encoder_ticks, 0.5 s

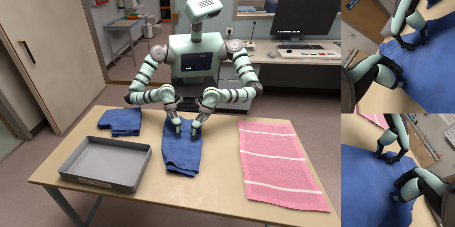R joints 46 43 -28 118 66 -102 69, 534 -150 17, 3 1 -100, 96 28 3, 19, tips 13 24 104, 18 55 105, 3 55 105. L joints 73 25 -52 91 66 -82 55, 564 -59 17, 3 -2 -100, -76 65 -4, 19, tips 13 -24 105, 18 -55 105, 3 -55 105. Torso joints 158. Base. Camera 1223 -174 653, -80 0 -60, 3 100 -5
2572,2536,1725,3395,2795,884,2837,19,13,24,104,18,55,105,3,55,105,2876,2331,1454,3087,2798,1113,2668,19,13,-24,105,18,-55,105,3,-55,105,158,0,0,2048

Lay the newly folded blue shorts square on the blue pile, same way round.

2542,2564,1746,3420,2790,881,2861,20,13,23,105,18,55,105,3,56,105,2869,2340,1459,3094,2796,1111,2681,20,12,-23,105,18,-55,106,3,-56,105,157,0,0,2048
